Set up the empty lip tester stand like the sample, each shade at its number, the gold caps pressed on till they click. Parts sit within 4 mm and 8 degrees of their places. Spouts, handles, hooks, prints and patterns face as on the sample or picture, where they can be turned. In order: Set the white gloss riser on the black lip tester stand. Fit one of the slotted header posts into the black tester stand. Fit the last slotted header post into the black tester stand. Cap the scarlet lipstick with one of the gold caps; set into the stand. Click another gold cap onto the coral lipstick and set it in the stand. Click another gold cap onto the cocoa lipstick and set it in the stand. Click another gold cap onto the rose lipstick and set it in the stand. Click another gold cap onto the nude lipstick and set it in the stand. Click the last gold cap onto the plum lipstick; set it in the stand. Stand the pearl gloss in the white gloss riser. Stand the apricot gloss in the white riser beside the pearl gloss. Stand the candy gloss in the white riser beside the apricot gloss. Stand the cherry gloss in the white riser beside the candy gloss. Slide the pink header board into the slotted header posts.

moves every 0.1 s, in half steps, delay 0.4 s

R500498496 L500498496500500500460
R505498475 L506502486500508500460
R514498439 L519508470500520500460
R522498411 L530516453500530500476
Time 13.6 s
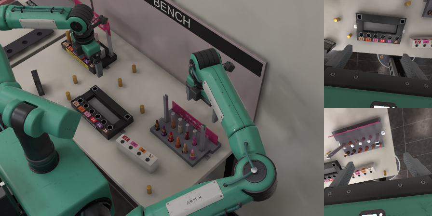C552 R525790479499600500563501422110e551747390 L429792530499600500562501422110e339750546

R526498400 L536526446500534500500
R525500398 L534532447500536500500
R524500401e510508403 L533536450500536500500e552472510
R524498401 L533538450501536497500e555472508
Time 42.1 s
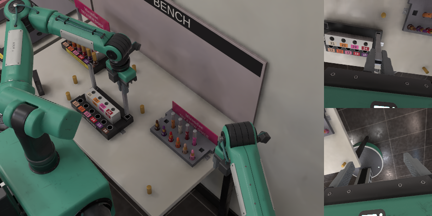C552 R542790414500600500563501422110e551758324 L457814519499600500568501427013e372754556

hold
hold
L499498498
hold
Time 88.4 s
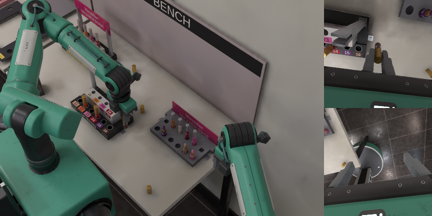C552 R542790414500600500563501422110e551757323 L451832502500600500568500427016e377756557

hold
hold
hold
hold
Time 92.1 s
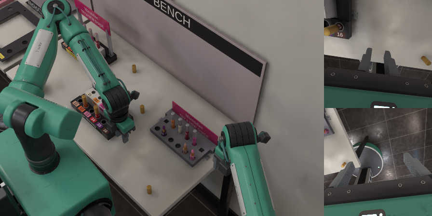C552 R542790414500600500563500422110e551757324 L458834477499600501568501427028e416752550

L549522410e595524430
L541526426e576526437
L528530448e553524453
L513524473
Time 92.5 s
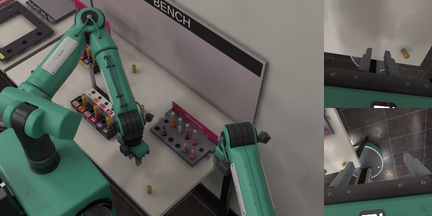C552 R542790414500600500563500422110e551757324 L470838456499600501568501427028e442755535

L504510491
hold
hold
L496498500
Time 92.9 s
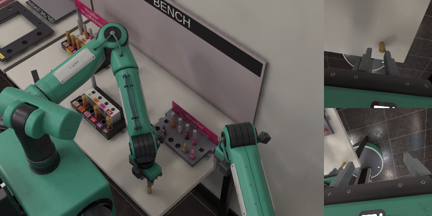C552 R542790414500600500563501422110e551757324 L478844443499600501568502427028e454758526

L497510499
L499528498
L499538498
L499536498
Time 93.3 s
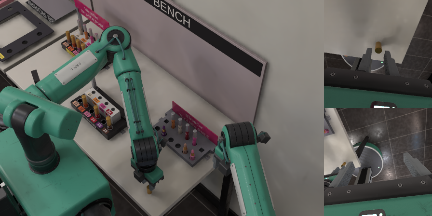C552 R542790414500600500563501422110e551757324 L479845441499600501568501427028e455759525

L498526501
hold
hold
L497498499
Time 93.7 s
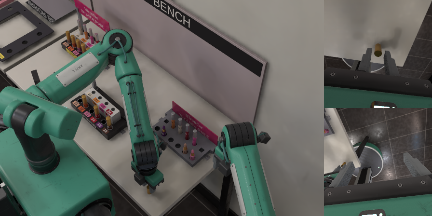C552 R542790414500600500563501422110e551757324 L479851441499600501568501427028e456764524

hold
hold
hold
L496498502
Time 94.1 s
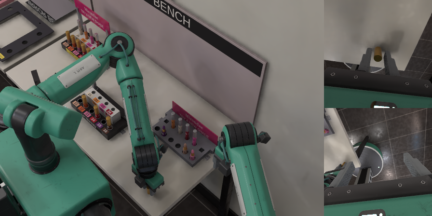C552 R542790414500600500563501422110e551757324 L479854441499600501568501427028e457765524

hold
hold
hold
L498498501500500500472
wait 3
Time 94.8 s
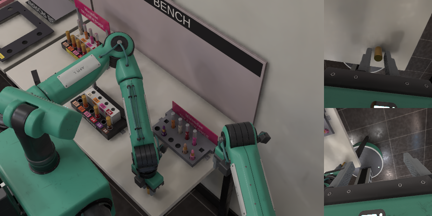C552 R542790414500600500563501422110e551757324 L479853441499600501568501427028e456765524

L499488503
L504470504
L520456517
L542452535
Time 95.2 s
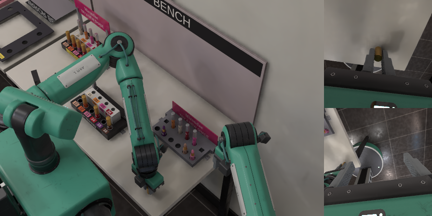C552 R542790414500600500563501422110e551757324 L479853441499600501568501427016e456765524

L559454551e473474522
L567458558e476476519
L570460559e479484517
L572462558e486490512
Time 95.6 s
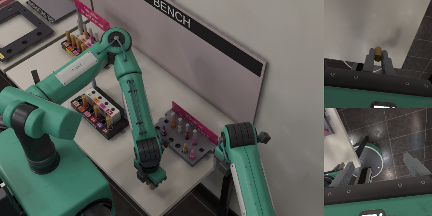C552 R542790414500600500563501422110e551757324 L484846445499600501568501427016e453761527

L570466559e490492507
L572468558
L566472556
L559478551
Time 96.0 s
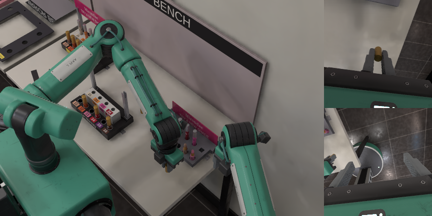C552 R542790414500600500563501422110e551757324 L499837458499600500568501427016e449757530

L544494538
L524512521
L509518509
hold
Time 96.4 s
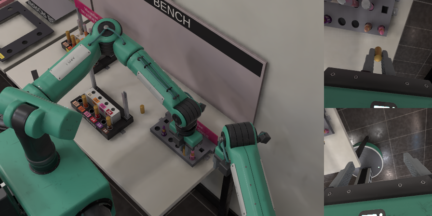C552 R542790414500600500563501422110e551757324 L514832469499600500568501427016e448756531

hold
hold
L498514501
L498530501e505512497
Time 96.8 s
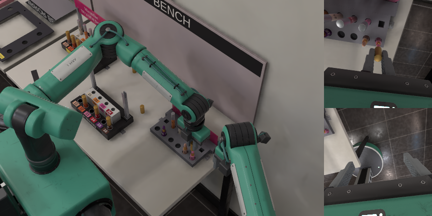C552 R542790414500600500563501422110e551757323 L518834472499600500568501427016e449759530

L498534501
L498528501499500498500
L497524499
L496524500
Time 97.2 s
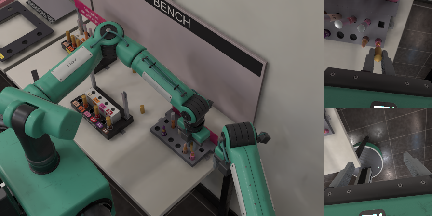C552 R542790414500600500563501422110e551757323 L518836472499600500568501427016e449759530

L497524499
L497528499
L497538499
L496548500
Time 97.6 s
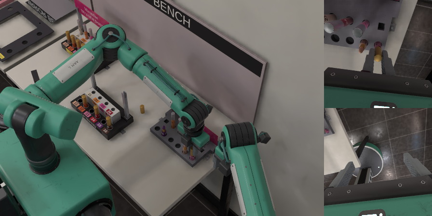C552 R542790414500600500563501422110e551757324 L518843472500600500568500427016e450763530

hold
L496546500
hold
hold
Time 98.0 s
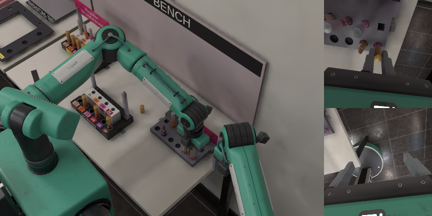C552 R541790413500600501563501422110e551757324 L518843472500600501568500427016e450764530

L496512500
L496482500e496488502
L493452499e494470501
L483430497e488458504
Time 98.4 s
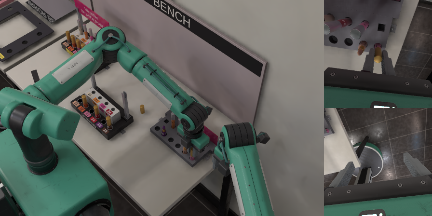C552 R541790414500600500563501422110e551757324 L518844472500600501568500427016e451764530

L452438497
L423452498
L405466507
L396472516
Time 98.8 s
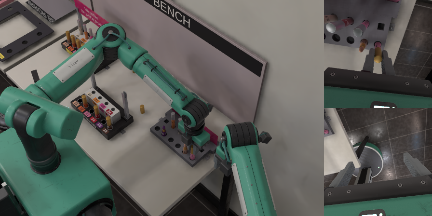C552 R542790414499600500563501422110e551757324 L517837472499600500568500427016e449759531

L394476526
L398478533e419480543
L401478543
L403480551
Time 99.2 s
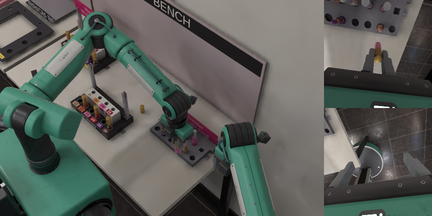C552 R542790414500600500563501422110e551757324 L498829474500600500568500427016e436753539

L406482558
L409484564
L412484566e378506530
L414484570e374506521
